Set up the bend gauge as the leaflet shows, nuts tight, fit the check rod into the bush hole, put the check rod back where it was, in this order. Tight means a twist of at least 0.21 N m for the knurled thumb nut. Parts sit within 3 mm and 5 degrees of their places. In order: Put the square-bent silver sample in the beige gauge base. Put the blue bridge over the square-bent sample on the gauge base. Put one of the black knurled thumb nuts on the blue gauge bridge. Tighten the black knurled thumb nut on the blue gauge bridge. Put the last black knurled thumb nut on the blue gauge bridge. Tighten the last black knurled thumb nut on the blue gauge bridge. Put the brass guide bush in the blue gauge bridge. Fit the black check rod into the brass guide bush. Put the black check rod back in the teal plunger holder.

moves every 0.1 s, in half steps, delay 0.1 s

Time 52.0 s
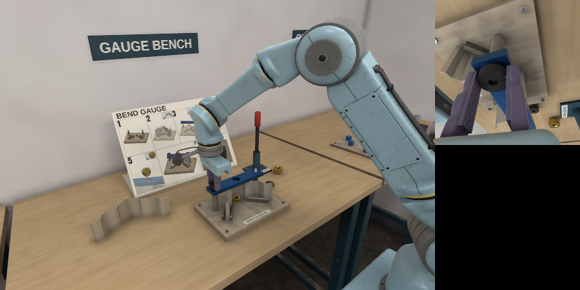C523 R493602409500600500461500592028e549511364

R510502503500578500500
R510502503500568500500
R506502501500552500500
R504502500500538500500
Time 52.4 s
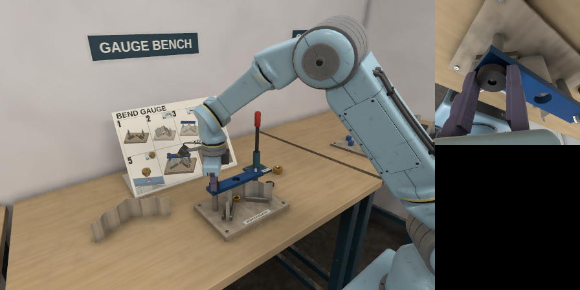C523 R495602409500600500518500598029e547511359

R502500501501522498500
hold
hold
R502500501502514501500
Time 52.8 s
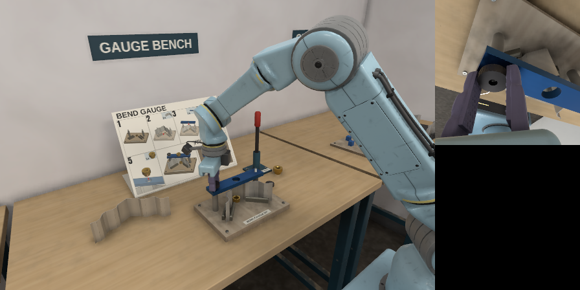C523 R495602409501600500527500596028e546511359

R504500502502522501500
R504500502500518500500
hold
hold
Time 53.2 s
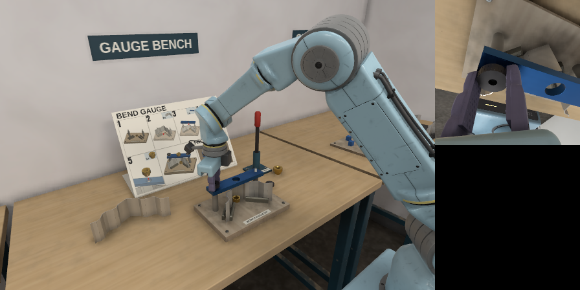C523 R496602409500600500536500593028e546511358

R499500502500504500522
hold
hold
R500500500500500500500
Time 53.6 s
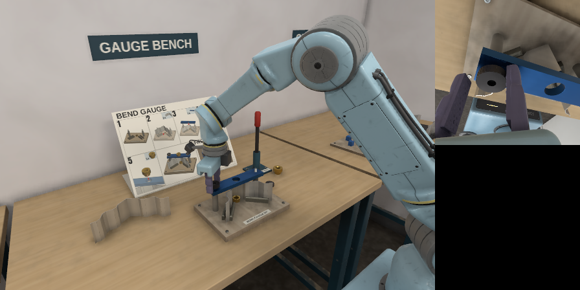C523 R496602409500600500537500593050e546511358

R500498500
R503484504
R509468509500494500500
R528460528500466500500
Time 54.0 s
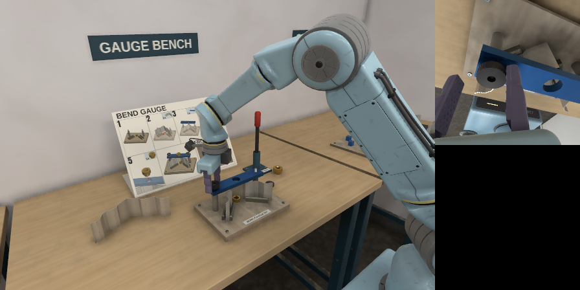C523 R496600410500600500537500593050e546511358

R549458545500438500500
R564464559499422502500
R573474564500420500500
R576486568500428500500
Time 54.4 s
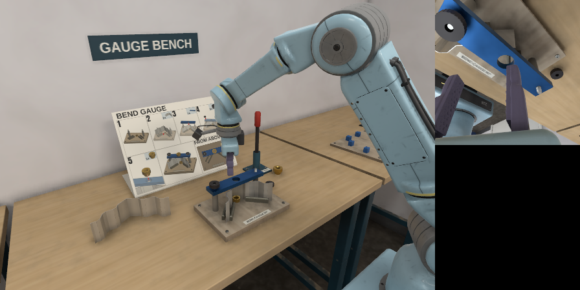C523 R508592420500600500491500600050e556506363

R576496568500438500500
R576518568500452500500
R569542564500464500500
R558564554500478500500e510518552
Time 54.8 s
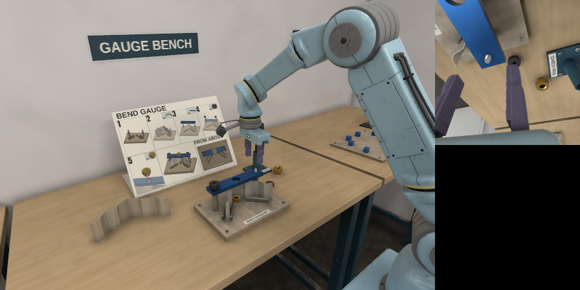C523 R524593435500600500450500587050e564505372

R551578546500490500500e501526555
R544584538500496500500e496530552
R537580532
R529564526
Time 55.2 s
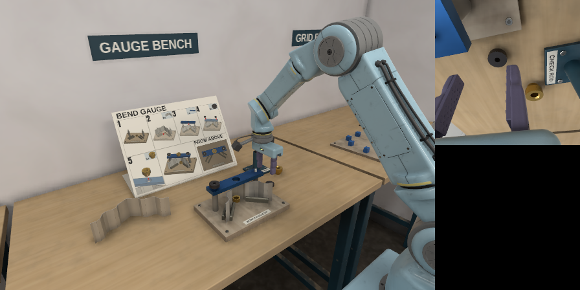C523 R536612445500600500443500582050e564512386

R520544519
R510522507
R504506502
hold
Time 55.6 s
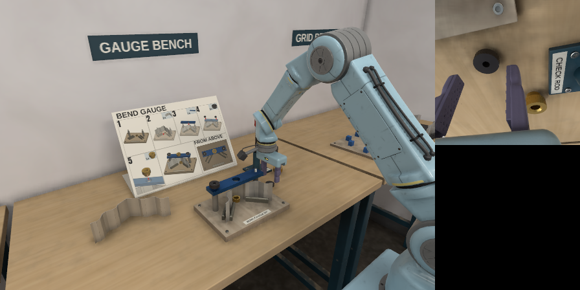C523 R538618448500600500444500583050e564514390

hold
R502516496
R504532493
R505538491
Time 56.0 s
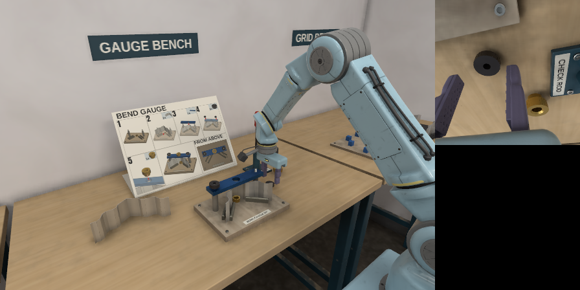C523 R539621447500600500444500583050e563515390

R505530494
R504518497
R500506500
hold
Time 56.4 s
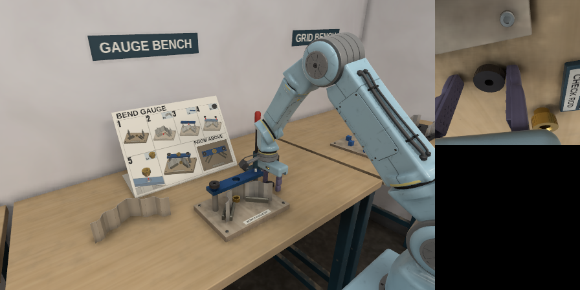C523 R539626446500600500444500583050e562517392

hold
R501500498500500500460
R504500497500500500460
R502500496500500500460
R501500498500500500460
